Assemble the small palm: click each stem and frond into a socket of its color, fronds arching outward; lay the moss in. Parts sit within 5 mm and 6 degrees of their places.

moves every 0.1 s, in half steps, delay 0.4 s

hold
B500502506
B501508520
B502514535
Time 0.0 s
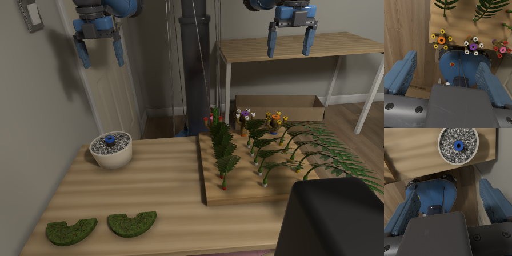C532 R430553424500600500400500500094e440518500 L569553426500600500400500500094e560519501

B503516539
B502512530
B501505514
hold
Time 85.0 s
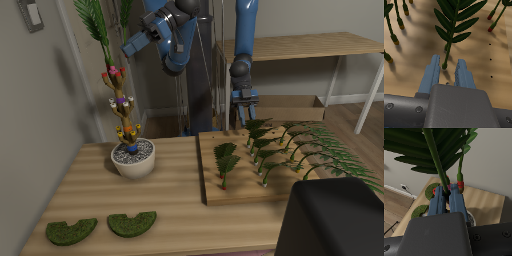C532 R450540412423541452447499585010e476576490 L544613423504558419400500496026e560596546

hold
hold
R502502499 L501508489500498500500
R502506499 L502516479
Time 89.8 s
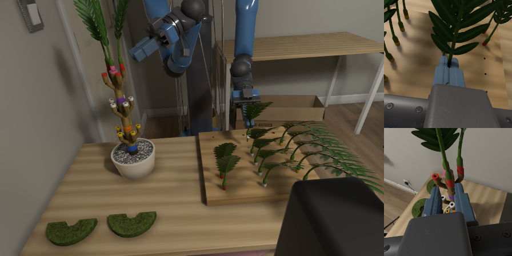C532 R457545416427541445440500580022e477579495 L542608414501555416400500499004e559595539

R535528525500464500500 L449486503501538502500
R533528526500462500500 L449488505500536500500
R531530526498462501500 L449486503500536500500
R527532527498464499500 L449486505500536500500
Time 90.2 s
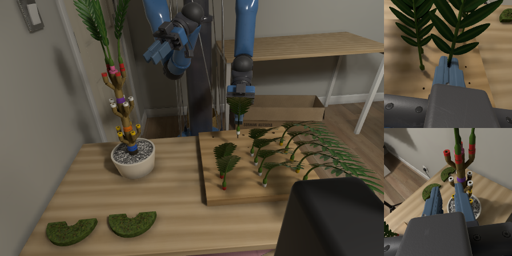C532 R466550422444540427420499560022e474587508 L532604415480555419403500524004e559594538

R523534527500464500500 L450486507500538500500
R520534523500462500500 L449484505500538500500
R515536523500462500500 L451484504501536502500
R511538522498464501500 L452486506501536502500
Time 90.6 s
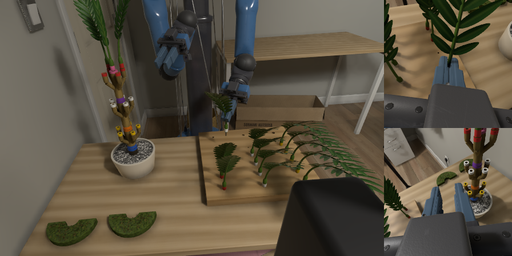C532 R474557428467539414406500535022e467593522 L520601415458555428413500550004e559593533

R506538519498464501500 L452484506500536500500
R501538516500462500500 L452484508500536500500
R498536513499462498500 L450484509500538500500
R493536511498462499500 L452486508500538500500
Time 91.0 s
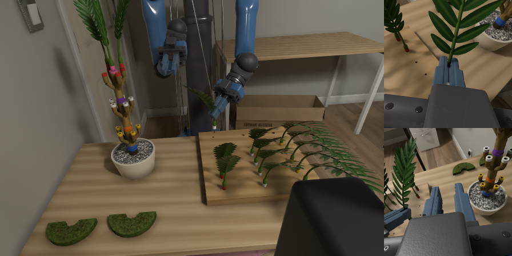C532 R478565433493539408400499508022e458596538 L509598417439555442431499572004e558591526

R488536508498462501500 L454486508500536500500
R483536505500464500500 L454484508500536500500
R481534500499464498500 L454484508500536500500
R480532496499462498500 L454486508500536500500
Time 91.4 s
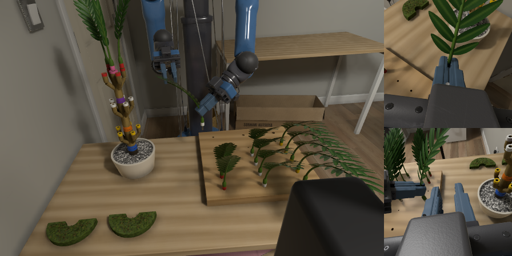C532 R478573436519538410402500479022e453595553 L498594418426555462454500589004e556587517

R477530492498460499500 L454486508500536500500
R478528488498462499500 L456486507502536499500
R480526483499462498500 L457486509500536500500
R481522479499462498500 L457484509500536500500
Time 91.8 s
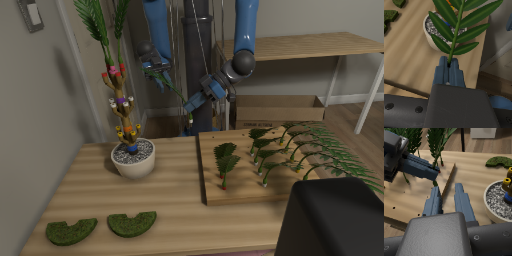C532 R473581437543538418412500453022e456595557 L488591420418555483480500598004e553581507

R484518476498464501500 L458486507500536500500
R489516472498466501500 L458486507500534500500
R494512475499470498500 L466488506499528498500
R497506478499478498500 L476490505499522498500
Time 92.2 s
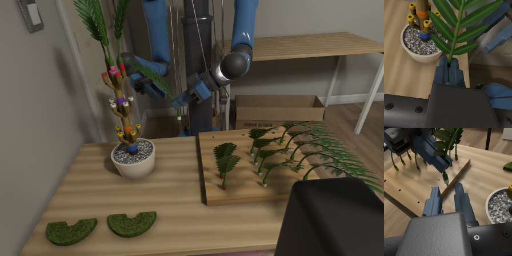C532 R468587434566536434429500430022e456596545 L478588422416555507508500600004e548572495

R500502487500488500500 L487494506500512500500
L497496503
hold
hold
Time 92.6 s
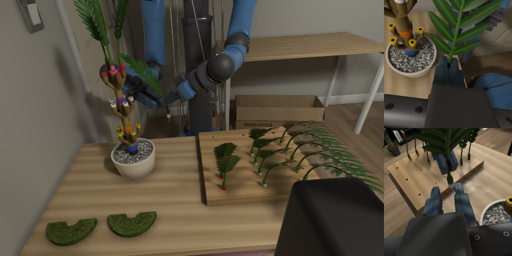C532 R466591428580534451448500415022e449595529 L470585423421555527532500595004e541559485

R514506492 L502500499500500500500
R526514484502500499500
R528514481
R524512484 L500500500
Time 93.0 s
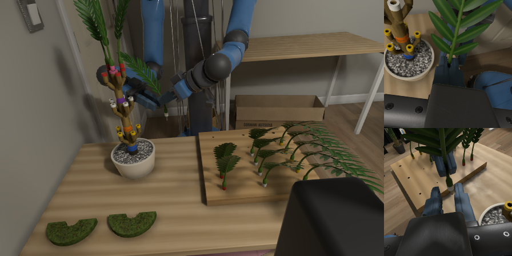C532 R466591427582534454451500413022e448594525 L469585424422555529535500594004e539555483

R521508487
R516506491
hold
R502500499
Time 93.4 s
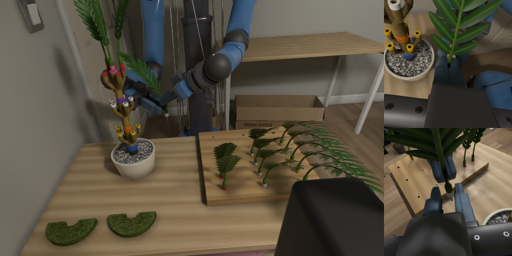C532 R471593423582534454451501413022e448594524 L469585424422555529535500594004e539555483

R502498499500500500478
hold
R501500502
hold
hold
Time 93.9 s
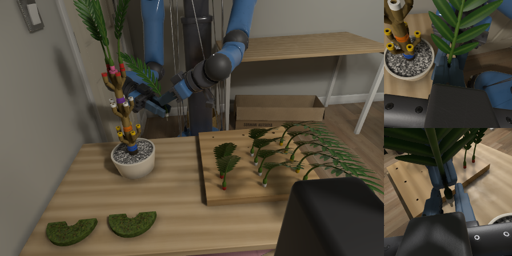C532 R474595422582534454451501413022e449593523 L469585424422555529535500594004e539555483

hold
L500498500500500500514
hold
hold
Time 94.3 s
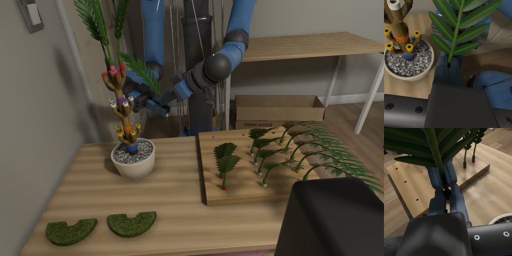C532 R474595422582534454451501413011e449593523 L469585424422555530535499594004e539555483

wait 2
L500500500
L502498499500500500540
L515486495501500502540
L530470489501500502540
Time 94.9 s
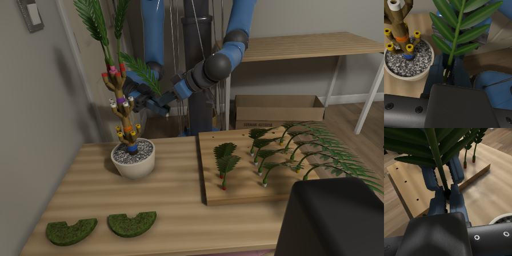C532 R474595422582534454451501413010e449593523 L469585424422555530535499594018e539555482

R500498500 L536454487502500506529
L532442488503500510500
L531432491504500513500
L527424492505500515500
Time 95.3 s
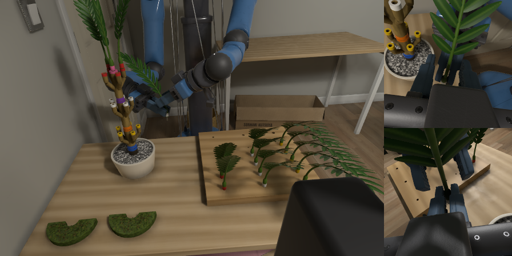C532 R474595422582534454451501413010e449593523 L470584423421554530535499594047e540555482

L522432491506500513500
L517448495505502511500
L510470497
L502490499501500502500
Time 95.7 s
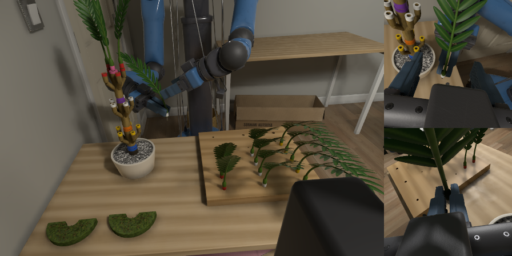C532 R474595422582534454451501413010e449593523 L478572420418548530535500594076e544553480

hold
hold
R478480503499498498500 L508508500500490500500
R455460503498496494500 L518518497499480498500
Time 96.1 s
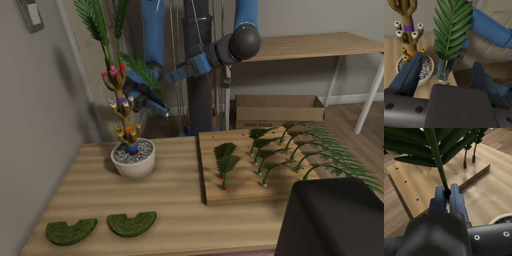C532 R474594422582534454451501413010e449593523 L482560419415541532535500594076e547550477

R435442505498494492500 L527528494499472498500
R423432507497492490500 L531532493499468498460
R416428505497492489500 L536534493499464496460
R415428501497492489500 L536532493499464496460
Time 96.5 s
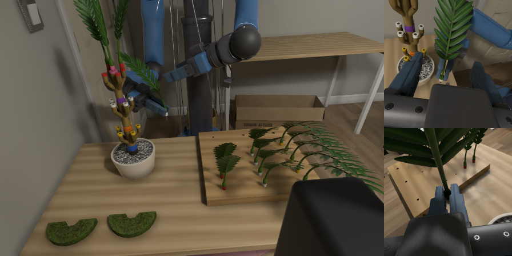C532 R472593422582534454451501413010e448593522 L482561419414541530532500595076e548552478

R415434490497494489500 L536532493501464496460
R415440476497494489500 L537534491501464496473
R418450458497492489500 L537534491501464498500
R429462446497494489500 L538534493501464498500
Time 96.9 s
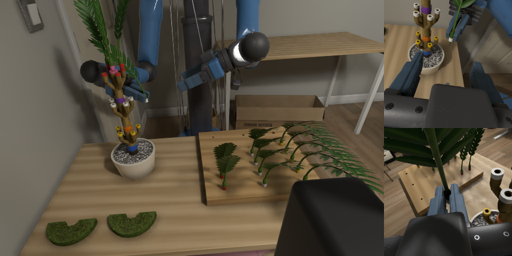C532 R456579423587527458456502410010e440590514 L489567417410543508509500600067e553566488

R455476449498498492500 L539534492501464496500
R499502498500500500500 L491498499500504500500
hold
L485490500500510500500
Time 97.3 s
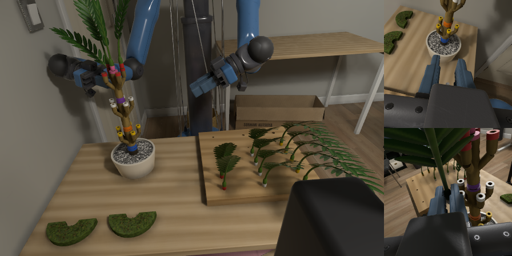C532 R437566418591517463462503408010e427581502 L497575415413546483481499598026e556577499

R498502499
hold
R498502501500502500500 L499502498
R501500502500510500500 L508508498500492500500
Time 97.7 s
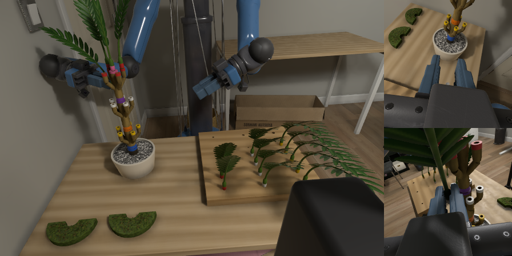C532 R436564416592516464463503407010e425579500 L498576415414546479476499597026e557578501

R501500504500518500500 L518514497499482498500
R506498506499526498500 L529522498501474498500
R509496510499532498500 L536528495501468498500
R509494508499536498500 L540532494501464498500
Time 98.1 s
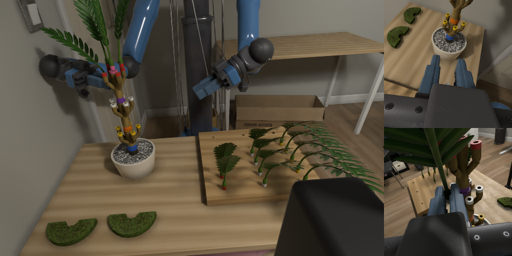C532 R436565416592516463462503407010e425579500 L499576415414546479476499597026e557578501

R506496505499536498500 L540532494501464496500
R506496505500536500500 L540534494501464496500
R507498504500536500500 L540532494501464498500
R509498501498538499500 L541532496503464497500
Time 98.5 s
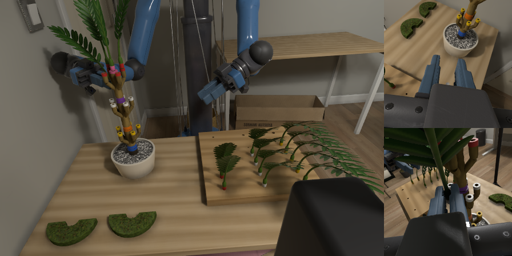C532 R436564417583516447446504416010e430585509 L504581414420548464459499591026e558583509

R509496501498538499500 L541532496503464497500
R507496502500536500500 L541534496501464498500
R507498502500536500500 L541532496501464498500
R507498502498536499500 L543532497503464497500
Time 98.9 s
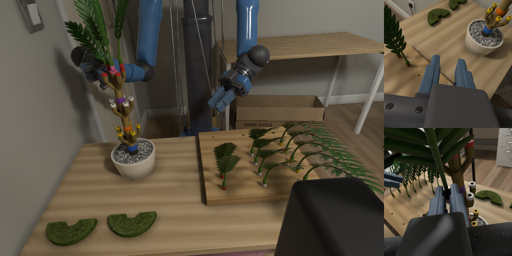C532 R438564418565515426425504434010e439592520 L513588413434550444435500576026e559589519

R506498505498538499500 L543532497503464497500
R506498506500538500500 L543534497504464499500
R506498506500536500500 L542532500504464499500
R506498505498534501500 L542532500504464499500
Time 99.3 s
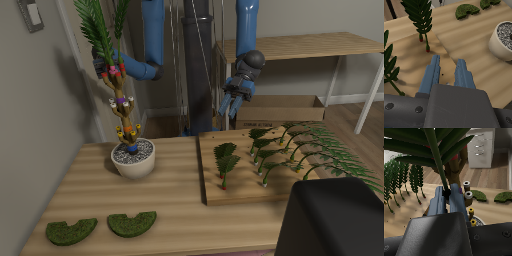C532 R440563418542515410409504458010e448595531 L522596412452552430417500556026e559592528

R504498501498532501500 L544532499504464499500
R503500495500526500500 L542532500504466499500
R500502485500518500500 L540530500502468499500
R499504475500510500500 L534526500502472499500
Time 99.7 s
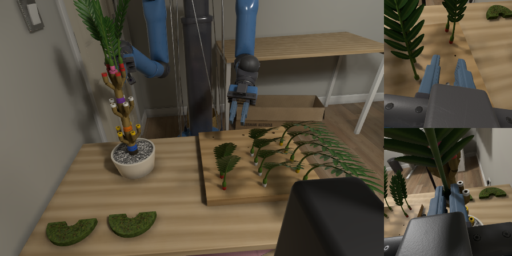C532 R441563419515514402401504485010e455596541 L532603411474555421405500531026e559593534

R498506467 L523518501502478499500
R497504478 L513508500
hold
R500500500
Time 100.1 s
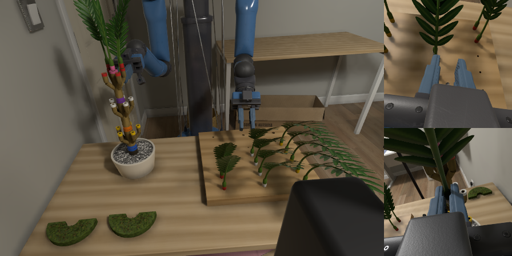C532 R442563418496513401400504505010e455596544 L541610411495557418400500506026e559594536

hold
L500500500
hold
R500504500502500501500 L500504494
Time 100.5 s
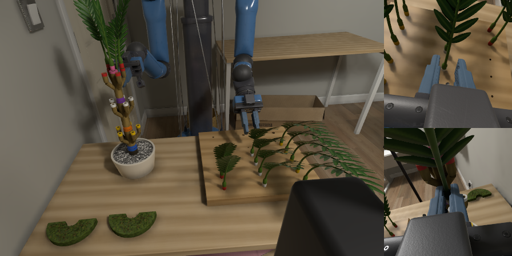C532 R441563413494513401400504506010e455596540 L545613411503558418400500496026e559594536

R500510500504500501500 L500510485500498500500
R502514499509500501500 L499516477499498498500
R501512496515500502500 L501518475
R500512494521500502500 L501518477
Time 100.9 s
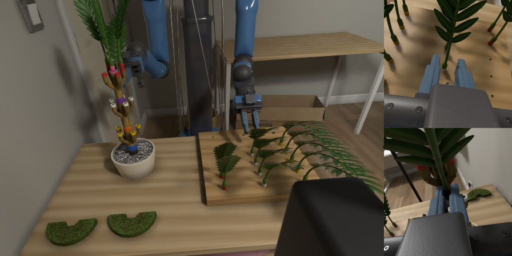C532 R441564413494513401400504506010e455596540 L545613411503558418400500496026e559594536

R500512494521500502500 L500514479
R501518496520500502500 L501512483
R499522496515500502500 L502508487
R499526498 L501506491
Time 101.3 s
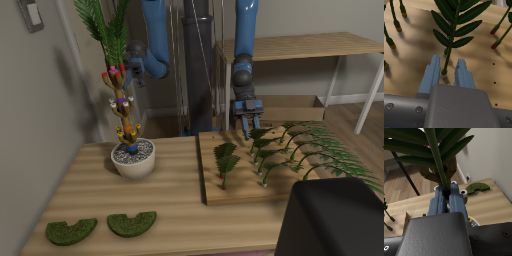C532 R442566413494522403400502506010e455596538 L545616406504557418400501495026e558593532

R499534498506500500500
R499544498
R498550499
R498554499
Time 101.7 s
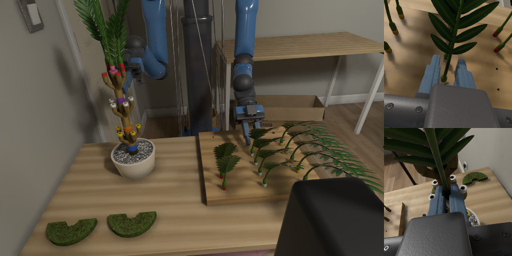C532 R442569412494533406400500507010e454595532 L545619403504557418400501495026e557592529

R499554498512500498500
R499548498 L496504495
R499534498
R499520498
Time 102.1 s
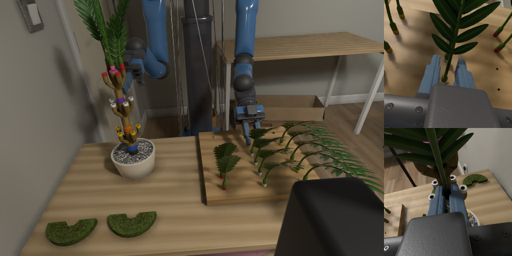C532 R442569412494529405400500507010e454595534 L545619403504557418400501495026e557592528

R499506498
R498498501
R498500501
hold
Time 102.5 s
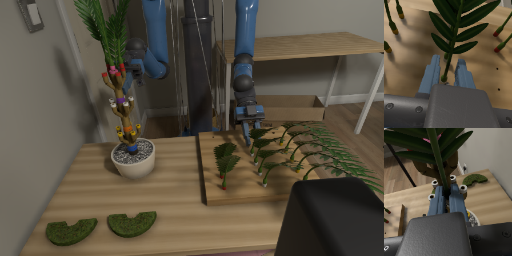C532 R442569412493531405400500507010e454595534 L545619403504557418400501495026e557592528

hold
hold
L500500500
hold
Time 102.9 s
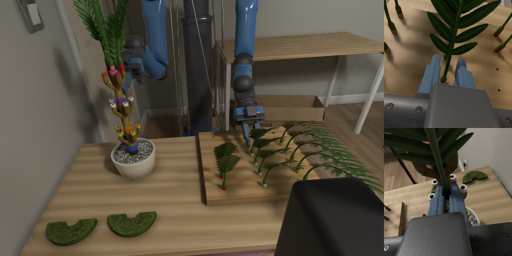C532 R442569412494534406400500506010e454595532 L545619402504558418400501495026e557592528

R500500500502500499512 L500500500500500500474
hold
hold
hold
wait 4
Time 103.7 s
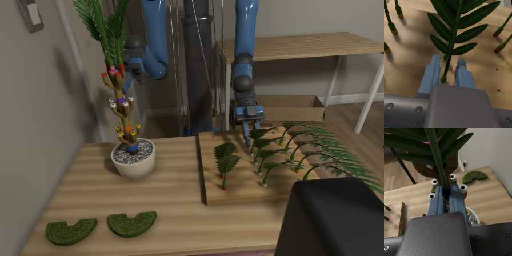C532 R442569412494534406400500506013e454595532 L545619402504558418400501495026e557592528

L501498502
L501496504496500501500
R501496510 L502484506494500502500
R501490529 L501464504
R504488541 L499452502498500501500
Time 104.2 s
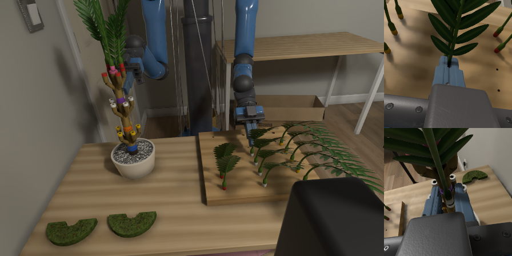C532 R442569412494534406400500506022e454595531 L545619402504558418400501495004e557592528

R509490535500496500500 L496452501498502501500
R516498526500488500500 L489460505500508500500
R529506518500480500500 L478468509500518500500
R540516513500472500500 L467476514500528500500
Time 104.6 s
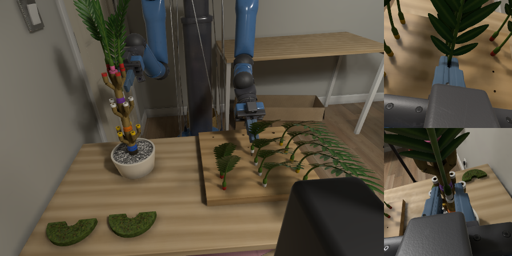C532 R442568415494535406400500506022e454595533 L545614403504555417400500495004e558592530

R545520511500468500500 L460478519500534500500
R547524511500466500500 L454478520500538500500
R547526511500464500500 L452480521500540500500
R547524511500464500500 L453480523500538500500
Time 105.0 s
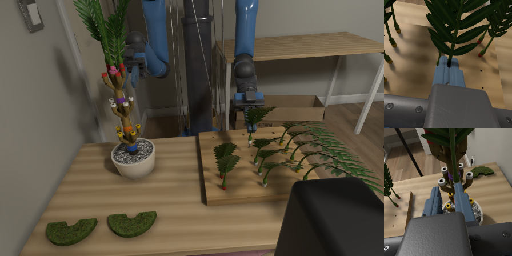C532 R447568421505535406400500495022e455596539 L541606404496555417400500505004e558592530

R549524510500464500500 L455480522500538500500
R548524513500464500500 L455480522500538500500
R546522515500464500500 L453480525500540500500
R546522515500464500500 L454480527500540500500
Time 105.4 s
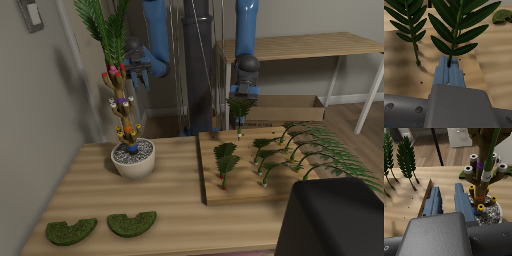C532 R457574423529535411405500469022e455596542 L531601409472555421406500533004e559593531

R546522515500464500500 L456480526501538502500
R546524515500464500500 L457480524501538502500
R546524515500464500500 L458480525500538500500
R546524515502464499500 L456480528500538500500
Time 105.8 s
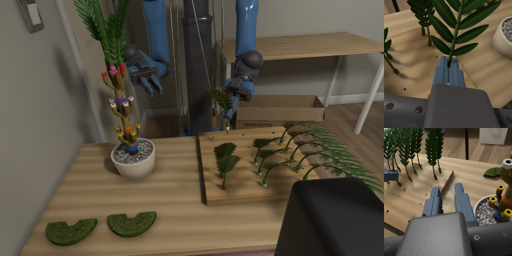C532 R468579426552534422417500445022e455596541 L521597414451555433419500559004e559592529

R545524516502464499500 L456478528500538500500
R543522516500466500500 L458480527500538500500
R543522516500466500500 L458480527500540500500
R538520516500470500500 L458480527502538499500
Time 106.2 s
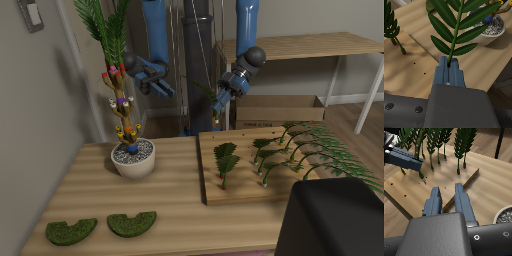C532 R478584429571534439435500424022e454596538 L511592420433555450440500580004e559591524

R529514512500476500500 L460480527502536499500
R517510507500484500500 L464482526501534502500
L473486521501528502500
R501500502 L483490513500518500500
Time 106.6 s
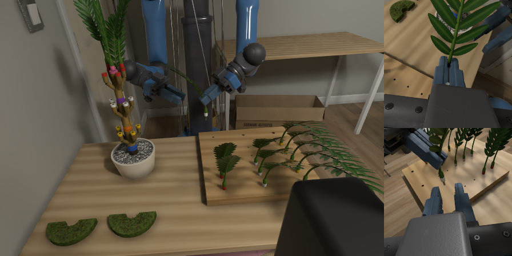C532 R488589433585534459457500410022e453595532 L502588426421555471466500594004e558588517

hold
hold
L500500500
hold
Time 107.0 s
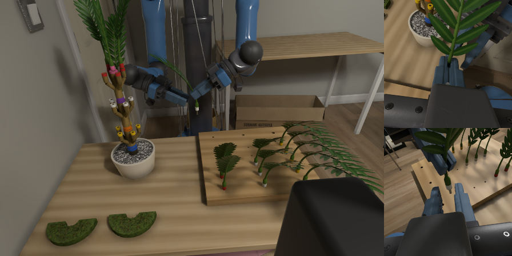C532 R491591434588534468465500406022e453595528 L495585431417555490488499599004e556584510

R508502498
R521508494
R530512489
R530512489498500501500
R526510490
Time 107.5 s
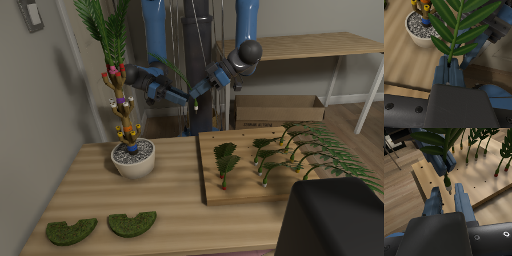C532 R491591434588534467465500406022e453595529 L494584431417555492490500599004e555583509

R521508494
R513504496
R506502498
hold
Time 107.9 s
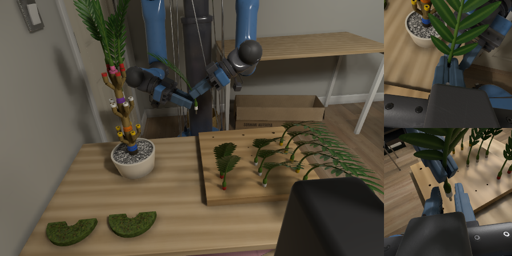C532 R496593432588534467465500406022e453595528 L494584431417555492490500599004e555583509

hold
R500498500500500500478
hold
hold
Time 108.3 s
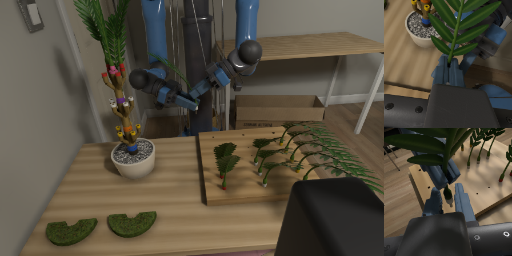C532 R500595431588534467465499406022e454595528 L494584431417555492490500599004e555583509

hold
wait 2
L501500502500500500514
hold
hold
